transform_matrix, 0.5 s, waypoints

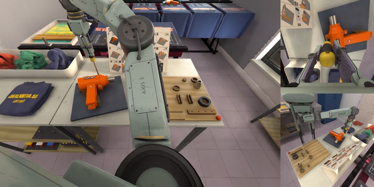R 650 460 238, 0 -2 -100, -93 -37 0, 30. Base. Head 20 50. Camera 229 26 536, 60 22 -77, 34 -94 0
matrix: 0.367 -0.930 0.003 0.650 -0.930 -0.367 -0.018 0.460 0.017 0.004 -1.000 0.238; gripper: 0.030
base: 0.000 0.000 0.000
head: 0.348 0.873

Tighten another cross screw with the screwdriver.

matrix: 0.911 -0.412 0.014 0.651 -0.412 -0.911 -0.010 0.462 0.017 0.003 -1.000 0.243; gripper: 0.022
